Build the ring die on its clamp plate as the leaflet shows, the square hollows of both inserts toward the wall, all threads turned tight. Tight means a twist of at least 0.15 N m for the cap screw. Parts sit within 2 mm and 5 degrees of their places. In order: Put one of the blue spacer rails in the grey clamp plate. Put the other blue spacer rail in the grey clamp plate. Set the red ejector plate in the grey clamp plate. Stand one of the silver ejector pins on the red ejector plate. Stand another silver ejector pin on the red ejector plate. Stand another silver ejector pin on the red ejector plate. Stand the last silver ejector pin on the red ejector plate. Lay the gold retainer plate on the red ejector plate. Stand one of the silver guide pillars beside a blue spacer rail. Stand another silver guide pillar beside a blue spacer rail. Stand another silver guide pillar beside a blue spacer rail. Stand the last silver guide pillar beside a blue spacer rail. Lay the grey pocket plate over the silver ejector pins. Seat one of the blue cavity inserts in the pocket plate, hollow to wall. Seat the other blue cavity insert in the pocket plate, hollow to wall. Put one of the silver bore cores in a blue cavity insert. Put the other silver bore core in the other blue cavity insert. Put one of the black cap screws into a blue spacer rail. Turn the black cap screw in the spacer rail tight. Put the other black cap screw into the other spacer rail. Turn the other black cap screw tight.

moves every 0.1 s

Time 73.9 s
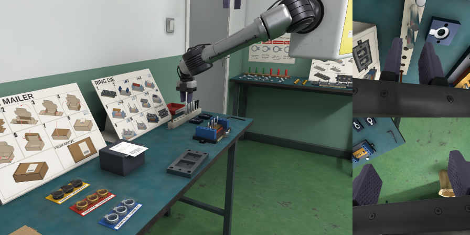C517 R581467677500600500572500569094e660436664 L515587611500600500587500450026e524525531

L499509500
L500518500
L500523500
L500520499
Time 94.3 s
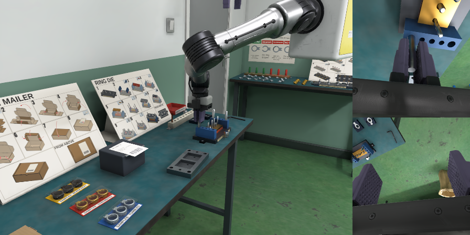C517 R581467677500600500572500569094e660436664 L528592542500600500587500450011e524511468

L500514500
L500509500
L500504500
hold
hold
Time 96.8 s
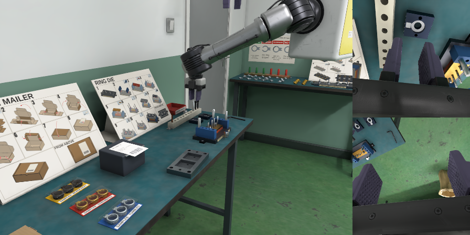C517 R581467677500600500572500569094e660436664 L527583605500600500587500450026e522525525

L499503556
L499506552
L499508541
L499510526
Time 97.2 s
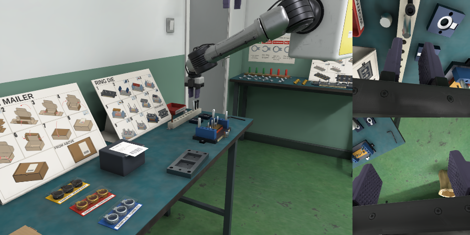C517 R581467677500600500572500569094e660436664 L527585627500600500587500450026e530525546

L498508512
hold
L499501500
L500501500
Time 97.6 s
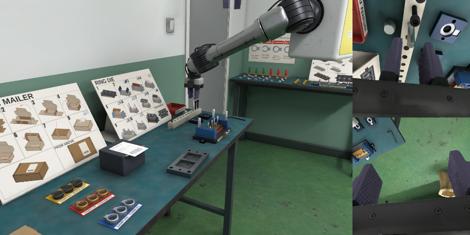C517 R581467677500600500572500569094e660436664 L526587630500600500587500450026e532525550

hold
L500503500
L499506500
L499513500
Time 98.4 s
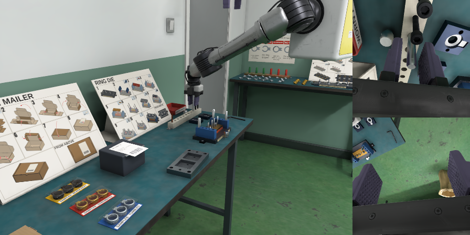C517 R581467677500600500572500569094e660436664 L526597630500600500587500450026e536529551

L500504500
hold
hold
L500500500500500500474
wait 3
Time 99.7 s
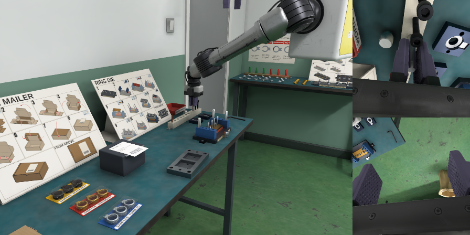C517 R581467677500600500572500569094e660436664 L526597630500600500587500450011e536529552

L500493500e496494499
L500485499e492491497
L500476496
L501472490
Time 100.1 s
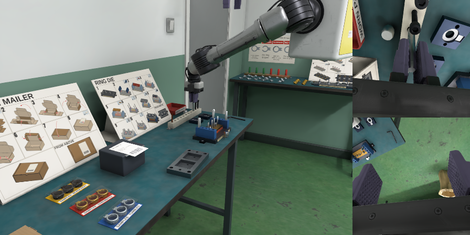C517 R581467677500600500572500569094e660436664 L526590629499600501587501450011e533527550

L504474472
L507479456
L510487445
L511492442
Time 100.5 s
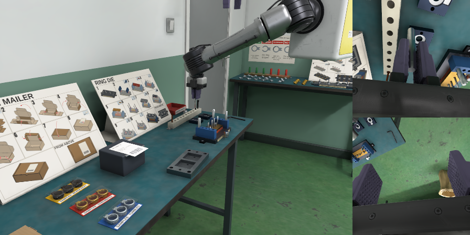C517 R581467677500600500572500569094e660436664 L529582611499600501587501450011e525525533

L510494442
L510495442e488494446
L510495442e490491446
L510495442
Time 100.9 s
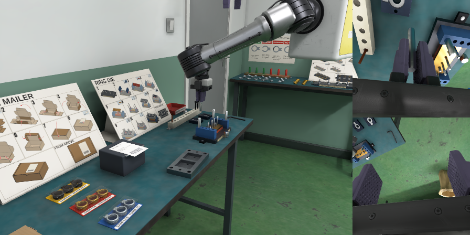C517 R581467677500600500572500569094e660436664 L533580590499600501587501450011e519523510

L510495442
L510495442
L510495442
L510495442
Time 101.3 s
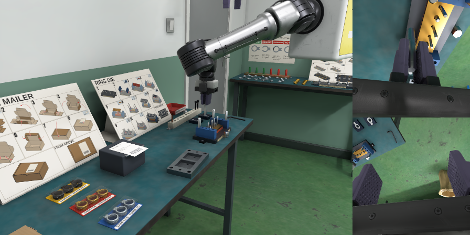C517 R581467677500600500572500569094e660436664 L538578563499600501587501450011e519518487

L510496442
L510498443
L509504446
L508510453
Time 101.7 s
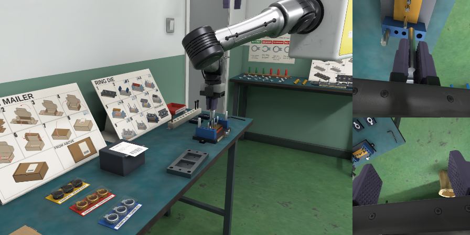C517 R581467677500600500572500569094e660436664 L541578540499600501587501450011e523508466

L506514469
L503514485
L500509497
hold
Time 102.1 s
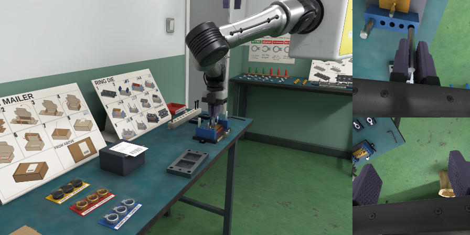C517 R581467677500600500572500569094e660436664 L543583534500600500587500450011e526505460

hold
hold
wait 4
L500502500
L500505500
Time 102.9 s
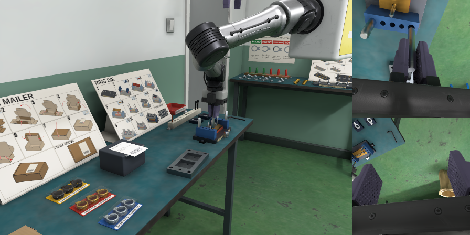C517 R581467677500600500572500569094e660436664 L543583534500600500587500450011e526506460

L500508500
L500509500
L500512500
L500515500
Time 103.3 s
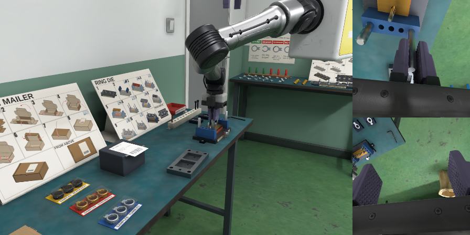C517 R581467677500600500572500569094e660436664 L543587534500600500587500450011e526508461

L500517500
L500517500
L500514500
L500509500
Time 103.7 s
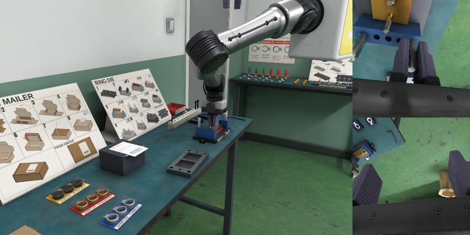C517 R581467677500600500572500569094e660436664 L543594534500600500587500450011e526511463

L500504501
hold
hold
L500500500500500500510
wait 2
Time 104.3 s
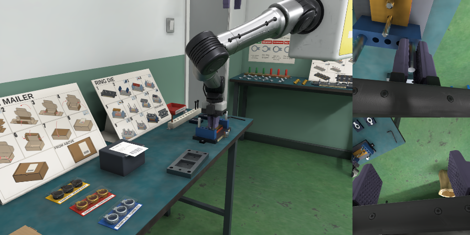C517 R581467677500600500572500569094e660436664 L543595534500600500587500450011e526512463

hold
hold
hold
L500497500
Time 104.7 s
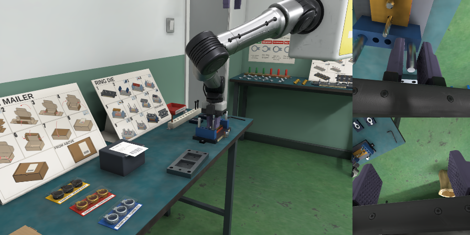C517 R581467677500600500572500569094e660436664 L543595534500600500587500450021e526512463

L500491500
L498481497
L495471491500499500500
L489474478500499500540
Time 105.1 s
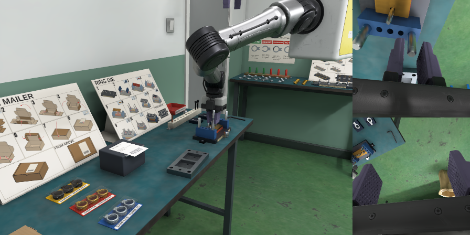C517 R581467677500600500572500569094e660436664 L542588533500600500587500450021e526507460

L481489464500498500540
L476504453500498500540
L475511450500498500540
L475513450500498500540
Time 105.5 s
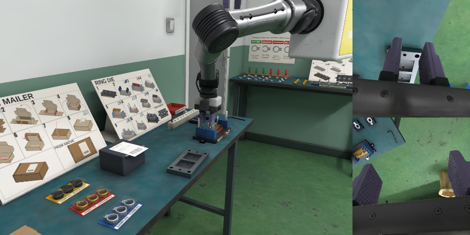C517 R581467677500600500572500569094e660436664 L534586518500600500588500452027e531493449

L475514451500498500540
L475514451500498500540
L475515451500498500540
L476515453500498500535
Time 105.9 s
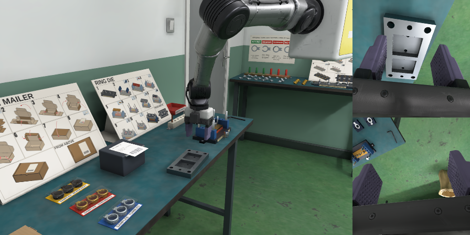C517 R581467677500600500572500569094e660436664 L524592498500600500589500455063e535484443

L478517457500498500500
L483516467500498500500
L490515479
L495510491
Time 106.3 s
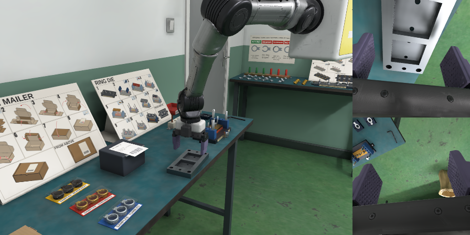C517 R581467677500600500572500569094e660436664 L515599481500600501590500457094e535484443

hold
L500501500
L500500500
hold
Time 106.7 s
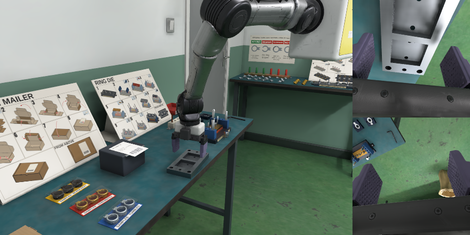C517 R581467677500600500572500569094e660436664 L515601480500600501590500457094e535484443

L500502500
L500507500
L500514499
L500521499
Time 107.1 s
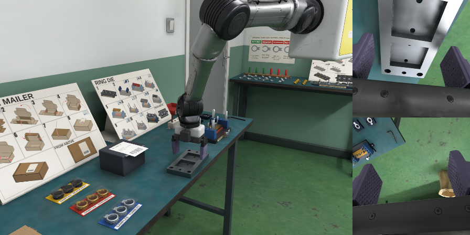C517 R581467677500600500572500569094e660436664 L515604480500600501590500457094e534487444

L500523500
L500518500
L500510500
L500504499
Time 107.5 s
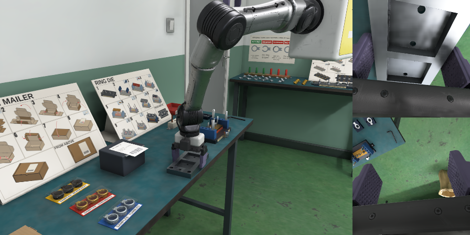C517 R581467677500600500572500569094e660436664 L515611480500600501590500457094e533493446

hold
hold
L500500500499500500460
L500500500499500500460
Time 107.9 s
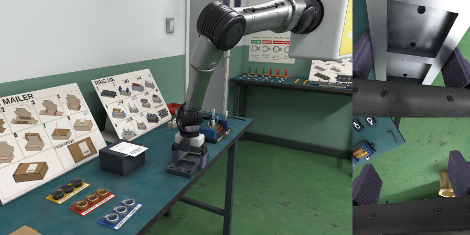C517 R581467677500600500572500569094e660436664 L515611480500600500590500457094e533493446

L500500501500500500460
hold
L500500500500500500460
L500500499500500500490
L500500499500500500490
L500500499500500500490
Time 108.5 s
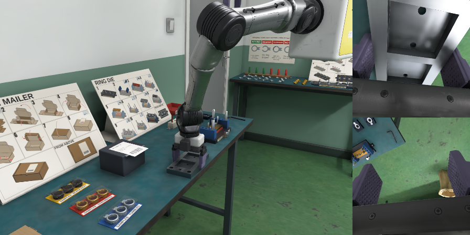C517 R581467677500600500572500569094e660436664 L515611480500600500590500457090e533493446

hold
hold
hold
hold
L500493500
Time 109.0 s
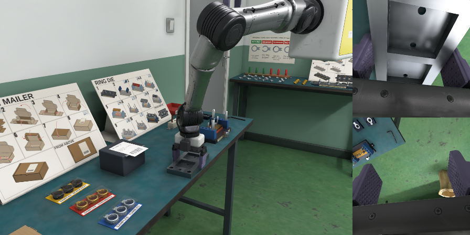C517 R581467677500600500572500569094e660436664 L515611480500600500590500457090e533493446

L500484500
L498466500
L497450502
L501441512
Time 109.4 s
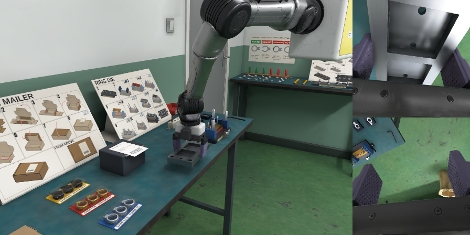C517 R581467677500600500572500569094e660436664 L515601480500600500591500457090e535485443

L509446526e512471488
L515461542501501500500
L518476551501502500500
L520486556501502500500
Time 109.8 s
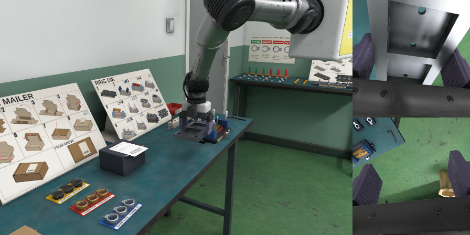C517 R581467677500600500572500569094e660436664 L522585498500600499590500456090e537480441

L520489556501502500500
L521491556501502500500
L521491555501502500500
L521492555501502500500
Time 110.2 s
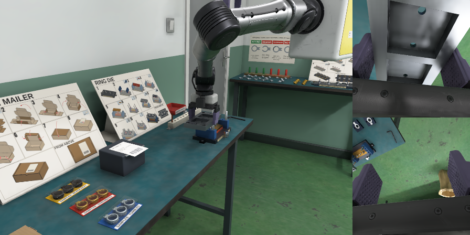C517 R581467677500600500572500569094e660436664 L531583520500600500589500454090e530493449

L521491555501502500500e484536535
L521491555500502500500e484536539
L521492555501502500500e486535544
L520495552501502499500e489534545
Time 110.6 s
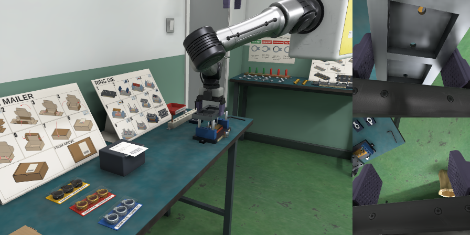C517 R581467677500600500572500569094e660436664 L540582543500600500588500452090e524508465

L518498547501502499500e492530544
L512501533500502500500e495521533
L506502519e498512520
L502501507e500506508
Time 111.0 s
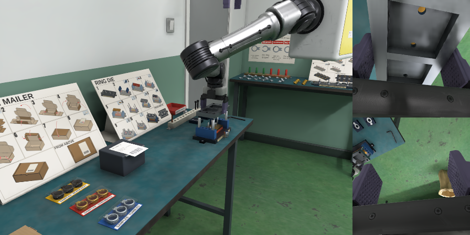C517 R581467677500600500572500569094e660436664 L545584555500600500587500450090e522518479

Le500501502
hold
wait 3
L498495500
hold
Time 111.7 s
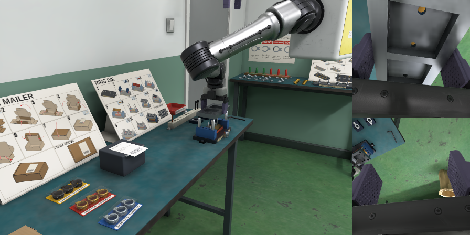C517 R581467677500600500572500569094e660436664 L545584555500600500587500450090e522519479

hold
L499495500
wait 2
L499498500
L499501499
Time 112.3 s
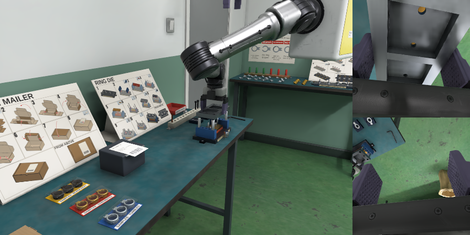C517 R581467677500600500572500569094e660436664 L545585555500600500587500450090e522519479

L499504499
L499505500
L499508501
L499512501
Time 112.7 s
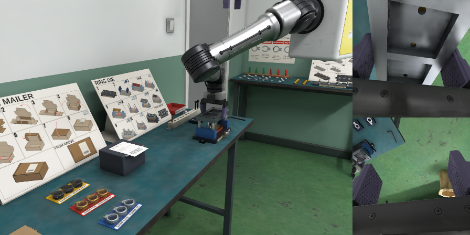C517 R581467677500600500572500569094e660436664 L545589555500600500587500450090e523521480

L499514500
L499514500
L499509500
L499504500
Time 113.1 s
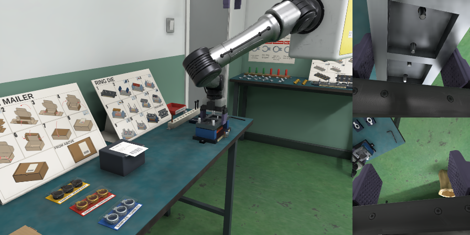C517 R581467677500600500572500569094e660436664 L545597555500600500587500450090e524524481

L499499500
hold
hold
L499501500500500500510
hold
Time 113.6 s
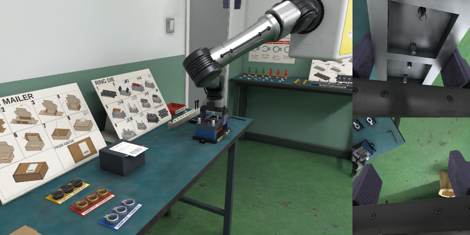C517 R581467677500600500572500569094e660436664 L545597555500600500587500450090e524524481

hold
hold
hold
hold
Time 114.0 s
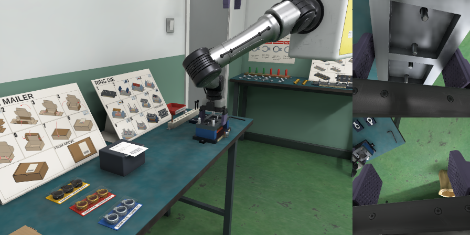C517 R581467677500600500572500569094e660436664 L545597555500600500587500450094e524524481

L501499499
L500493499
L499486502500500500478
L495477512
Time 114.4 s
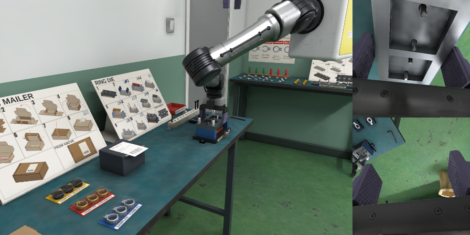C517 R581467677500600500572500569094e660436664 L545594555500600500587500450094e524523480

L491473525
L485477540e491499532
L482487550e492503543
L480494554
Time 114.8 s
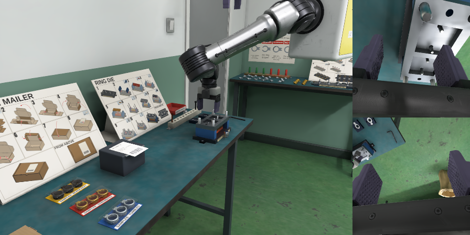C517 R581467677500600500572500569094e660436664 L540586567500600500587500450072e520523492

L480498555500499500500
L480504554
L481512551
L485525539
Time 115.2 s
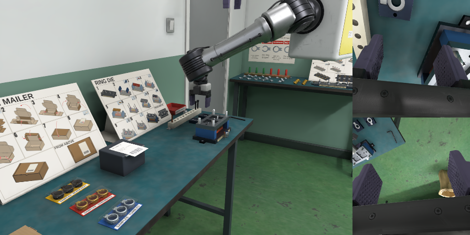C517 R581467677500600500572500569094e660436664 L531587592500600500587500451072e521527512

L490535526
L496533511
L499523503
L499512499
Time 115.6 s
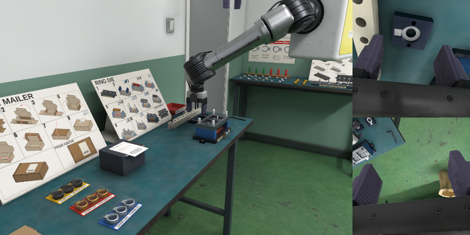C517 R581467677500600500572500569094e660436664 L529599599500600500587500451072e525532520

hold
hold
hold
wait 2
L501500500
